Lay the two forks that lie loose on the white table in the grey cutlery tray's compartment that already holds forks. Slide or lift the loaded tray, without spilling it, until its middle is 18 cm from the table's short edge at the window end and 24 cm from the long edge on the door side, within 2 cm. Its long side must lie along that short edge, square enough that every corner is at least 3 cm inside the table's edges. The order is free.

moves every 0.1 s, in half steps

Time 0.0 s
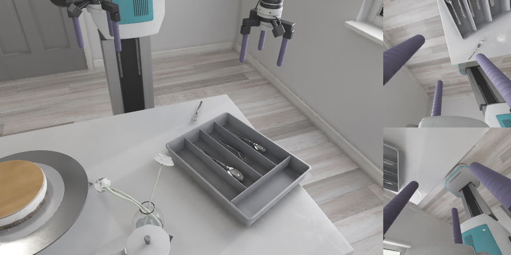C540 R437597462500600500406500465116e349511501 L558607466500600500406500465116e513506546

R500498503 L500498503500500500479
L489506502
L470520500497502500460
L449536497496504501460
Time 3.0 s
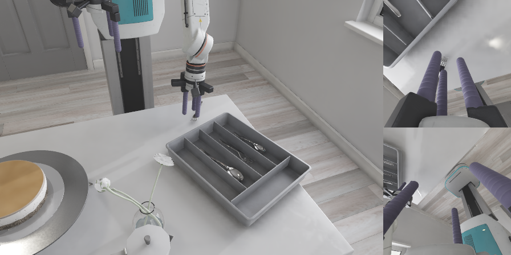C540 R437597462500600500406500465116e349511501 L506662462496599487403493477038e497518528

L504528499500494500500
L503536497
L501534499499496501500
L501528501
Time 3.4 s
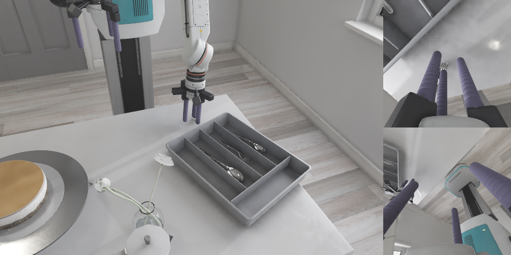C540 R437597462500600500406500465116e349511501 L506669462496599487404493473038e498523524

L501520501
L500514503
L500510503
L501510501
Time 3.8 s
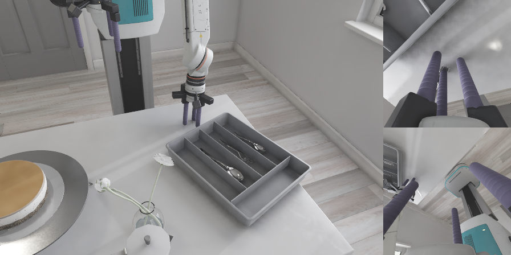C540 R437597463500600500406500465116e349511501 L506673462496599487404493473038e499526522

L501508501
L501508501
L501508501500500500462
hold
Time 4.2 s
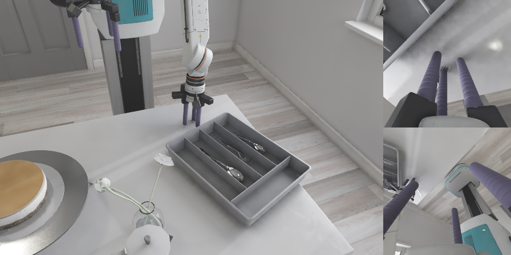C540 R437597463500600500406500465116e349511501 L506673462497599487404493473033e499526521

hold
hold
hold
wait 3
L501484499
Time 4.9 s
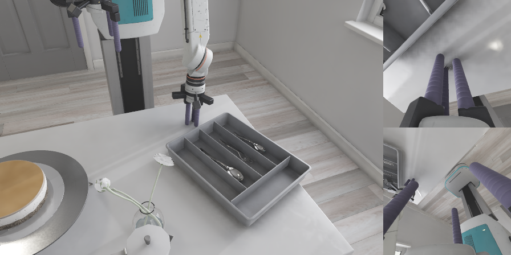C540 R437597463500600500406500465116e349511501 L506673462497599487404493473022e499526521

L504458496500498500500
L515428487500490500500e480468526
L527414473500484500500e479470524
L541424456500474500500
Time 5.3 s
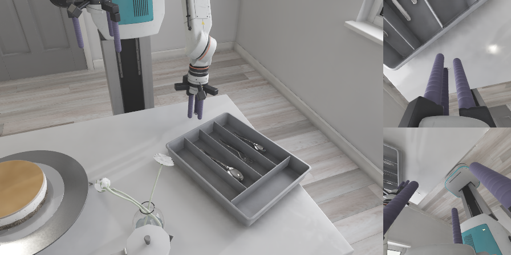C540 R437597462500600500406500465116e349511501 L509659458498599486406493466024e495519527

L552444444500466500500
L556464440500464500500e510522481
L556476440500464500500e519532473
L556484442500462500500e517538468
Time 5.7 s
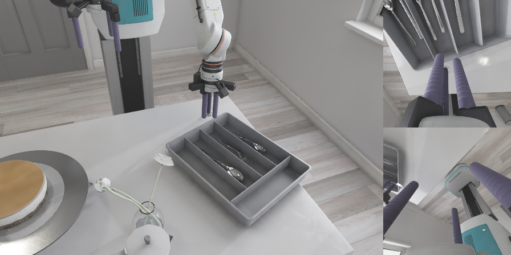C540 R437597462500600500406500465116e349511501 L521650444501599487419493442024e496523524

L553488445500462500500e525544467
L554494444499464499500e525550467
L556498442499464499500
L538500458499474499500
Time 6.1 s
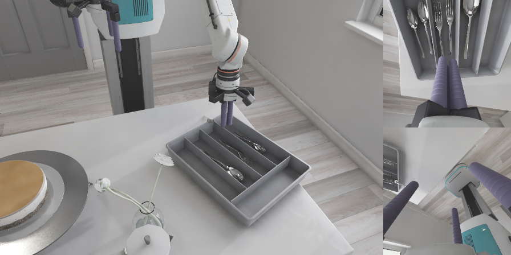C540 R437597463500600500406500465116e349511501 L533649431505599488439494421008e501533517

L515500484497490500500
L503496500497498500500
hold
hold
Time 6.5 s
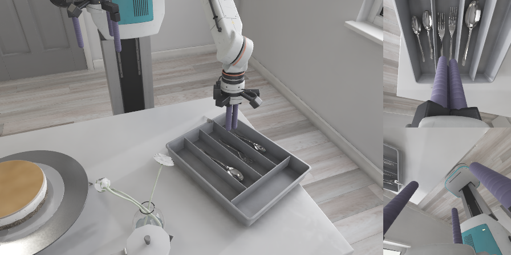C540 R437597463500600500406500465116e349511501 L535649429506599488443493418008e501535516

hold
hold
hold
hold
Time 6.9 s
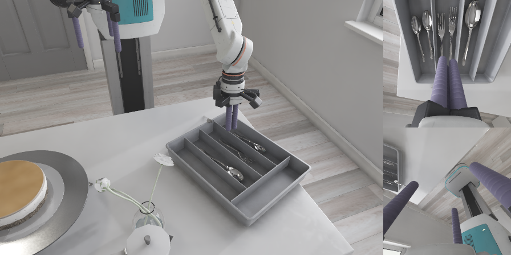C540 R437597462500600500406500465116e349511501 L535649429506599488442493419008e501535516

hold
hold
hold
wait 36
L494492511495504497510
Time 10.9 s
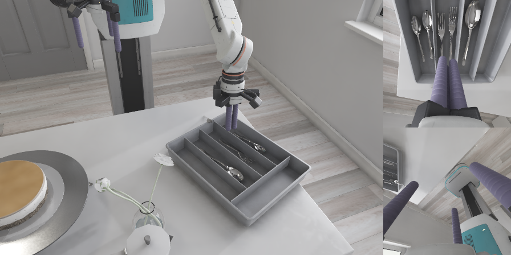C540 R437597462500600500406500465116e349511501 L535649429506599487442493419008e501535516

L486486520488508492518
L480480529482510489500e480452531
L474480534479512489520e486448539
L474484534478514487500e482452537
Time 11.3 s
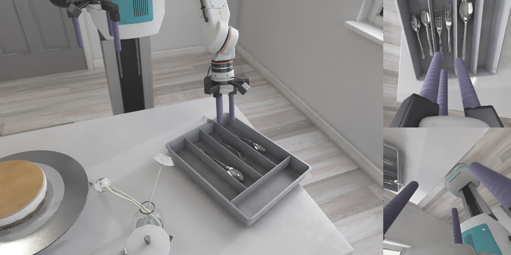C540 R437597463500600500406500465116e349511501 L530646435512595472435487426033e497524523

L474490534480514486504
L474496534480514486500
L474500534478514487500
L475504535478514487500
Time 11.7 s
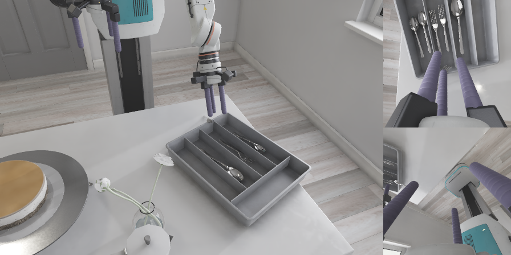C540 R437597462500600500406500465116e349511501 L524645442518588455425483436037e492515531

L475506533481512488500
L480506526485510492500
L486506518489506494500
L494504508495504497500
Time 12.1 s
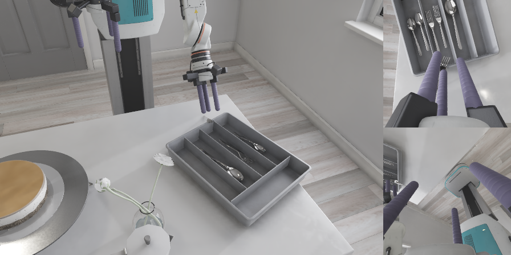C540 R437597462500600500406500465116e349511501 L520647447520581445420482443037e490513533

L498500504
hold
hold
L505512493
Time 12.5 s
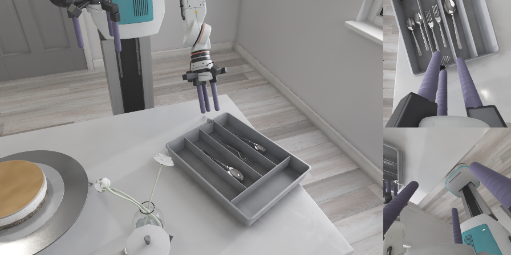C540 R437597462500600500406500465116e349511501 L520647447520581445420481443037e490513534

L508526482
L510530481
L507526483
L505520488
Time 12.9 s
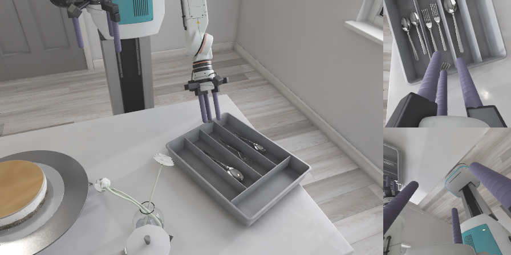C540 R437597462500600500406500465116e349511501 L522654442520581445420481443037e492518528

L503514492
L503506497
hold
hold
L500498503500500500463
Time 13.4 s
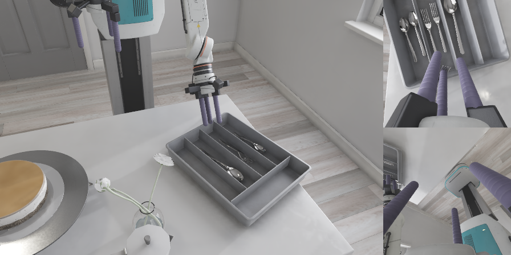C540 R437597462500600500406500465116e349511501 L522655441520581445420481443037e493520526

hold
hold
hold
hold
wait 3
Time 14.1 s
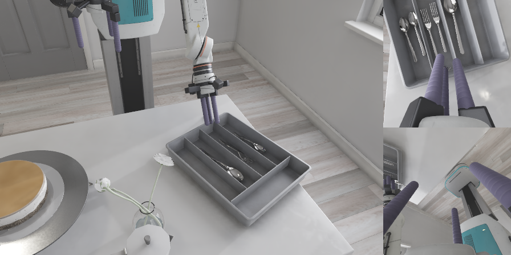C540 R437597462500600500406500465116e349511501 L522655441520581445420481443022e493520526

Le493506495
hold
L503488500503496503500
L506476498505490506500
